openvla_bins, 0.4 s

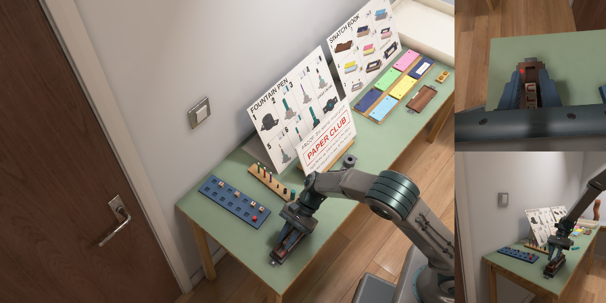R 185 294 1395, -43 86 28, -74 -52 43, 23. Base. Camera 1389, -7 -58 -81

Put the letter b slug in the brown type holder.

92 86 148 135 174 186 53 128 128 128
